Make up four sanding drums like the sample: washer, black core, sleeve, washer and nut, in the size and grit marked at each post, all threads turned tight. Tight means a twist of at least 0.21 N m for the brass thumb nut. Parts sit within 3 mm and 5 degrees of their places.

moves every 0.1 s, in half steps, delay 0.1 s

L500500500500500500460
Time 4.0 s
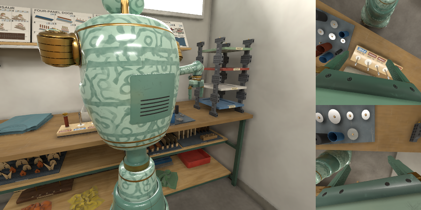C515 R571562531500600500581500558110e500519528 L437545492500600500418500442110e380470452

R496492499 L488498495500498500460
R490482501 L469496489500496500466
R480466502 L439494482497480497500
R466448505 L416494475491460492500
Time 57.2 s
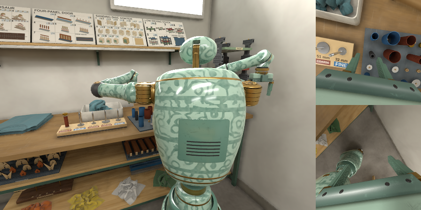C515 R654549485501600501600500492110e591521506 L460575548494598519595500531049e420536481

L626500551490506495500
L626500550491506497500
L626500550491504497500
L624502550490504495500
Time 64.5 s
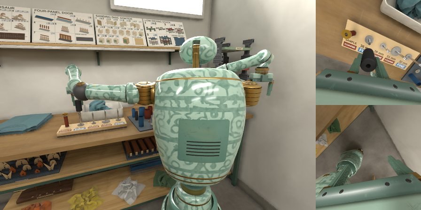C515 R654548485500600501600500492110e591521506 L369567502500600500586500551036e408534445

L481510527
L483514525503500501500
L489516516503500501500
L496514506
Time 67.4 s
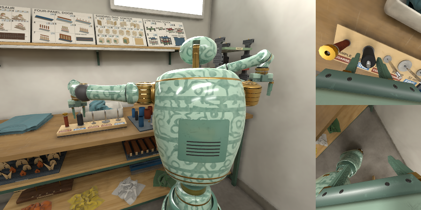C515 R654548485501600501600500492110e591521506 L366587507499600501586500551048e408535447

L539424504500502500500
L573460510
Re500502500 L606486514497506499500e496508470
L625500516497510499500e498512473
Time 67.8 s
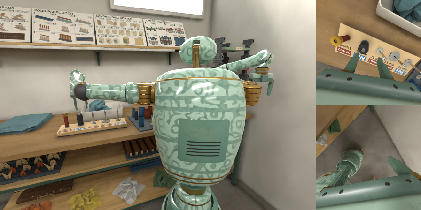C515 R654548485501600501600500492110e591521506 L376574509498600502587501550052e408534443

L636504519499512498500
L638504516499512498500
L640502516499512496500
L638500516499512496500
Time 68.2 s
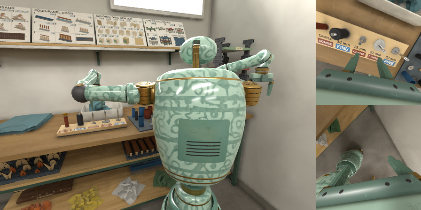C515 R654548485501600501600500492110e591521506 L403574513498600501591501542052e408535441

L638500518499512496500
L638500518499512498500
L640500517499512498500
L638500518499512498500
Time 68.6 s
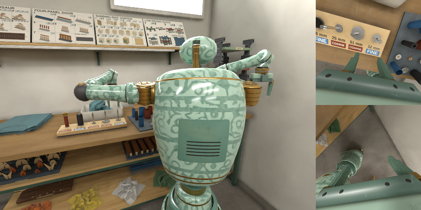C515 R654548485501600501600500492110e591521506 L431574517498600501594501535052e409534450

L638500518499512496500e518490580
L638500516499514496500e527484590
L640500516499514498500
L640502516499512498500
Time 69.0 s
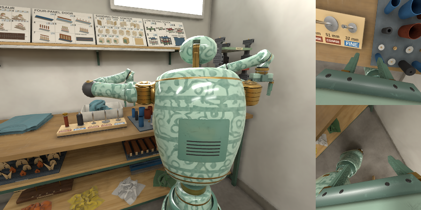C515 R654549485501600501600500492110e591521506 L459574521499600501597501526052e414532469

L640500516499512498500
L638500516499512498500
L638502516501512497500
L638508516499512496500
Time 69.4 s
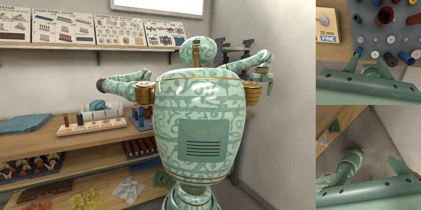C515 R654548485501600501600499492110e591521506 L487574525499600500598501518052e428531491

L636522517499512498500
L631534514499512498500
L622548513
L607554511501506497500
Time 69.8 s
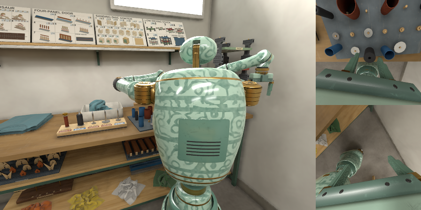C515 R655549485501600501600500492110e591521506 L514579529499600500600501510052e448534507

L578544506
L549530503
L526516502
L513508500
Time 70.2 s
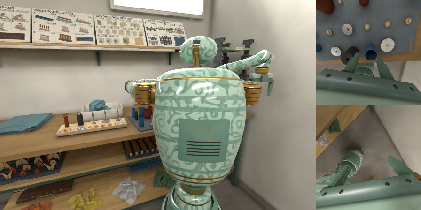C515 R655549485501600501600500492110e591521506 L529588530500600500600500508052e459538512

hold
L502500499
hold
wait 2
L499514498
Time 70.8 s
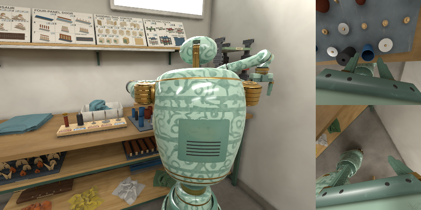C515 R654549485500600501600500492110e591521506 L530588530500600500600500508052e459539512

L499530498498500501500
L499548498
L499554498
L500544500
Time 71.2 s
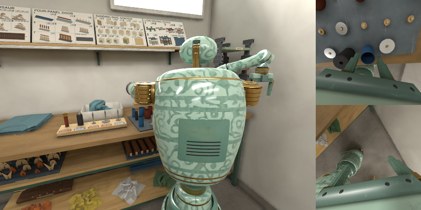C515 R655549485500600501600500492110e591521506 L530596530500600499600500508052e459544512

L500526500
L499514498
L499508498502500499485
hold
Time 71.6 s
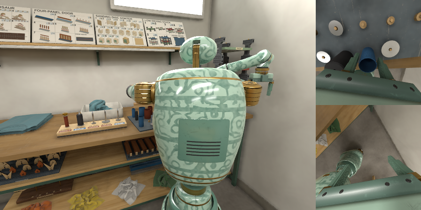C515 R655549485500600501600500492110e591521506 L530601530500600499600500508052e459546512

L500500500500500500500
hold
L500496500500500500495
L499480498
